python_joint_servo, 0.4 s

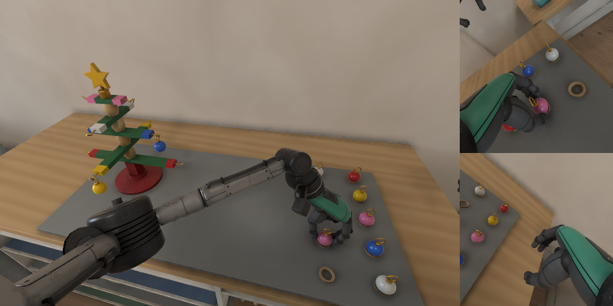R joints 56 82 -44 113 67 -63 33, 519 -360 185, 0 1 -100, 100 0 0, 48, tips 15 15 124, 24 78 126, 6 78 125, -10 40 66, -22 39 59. L joints 63 9 -64 72 77 -69 -38, 481 -115 35, -10 0 -100, -2 100 0, 27, tips 15 -26 124, 24 -68 126, 7 -67 126, -10 -40 60, -21 -40 55. Torso joints 221. Base. Head 14 30. Camera 155 22 523, 75 21 -62, 24 -97 -4
right.servo_j([0.982, 1.426, -0.773, 1.973, 1.175, -1.104, 0.573])
right.gripper.move(0.048)
right.move_thumb(0.015, 0.015, 0.124)
right.move_index(0.024, 0.078, 0.126)
right.move_middle(0.006, 0.078, 0.125)
right.move_ring(-0.010, 0.040, 0.066)
right.move_little(-0.022, 0.039, 0.059)
left.servo_j([1.098, 0.154, -1.111, 1.263, 1.343, -1.196, -0.662])
left.gripper.move(0.027)
left.move_thumb(0.015, -0.026, 0.124)
left.move_index(0.024, -0.068, 0.126)
left.move_middle(0.007, -0.067, 0.126)
left.move_ring(-0.010, -0.040, 0.060)
left.move_little(-0.021, -0.040, 0.055)
torso.move(0.221)
base.move(0.000, 0.000, 0.000)
head.move(0.250, 0.521)

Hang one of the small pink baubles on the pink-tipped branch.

right.move_index(0.024, 0.079, 0.126)
right.move_little(-0.021, 0.039, 0.059)
left.servo_j([1.106, 0.156, -1.107, 1.274, 1.345, -1.206, -0.651])
left.gripper.move(0.013)
left.move_thumb(0.015, -0.035, 0.122)
left.move_index(0.023, -0.063, 0.124)
left.move_middle(0.006, -0.063, 0.124)
left.move_ring(-0.010, -0.041, 0.057)
left.move_little(-0.021, -0.040, 0.053)
head.move(0.248, 0.522)
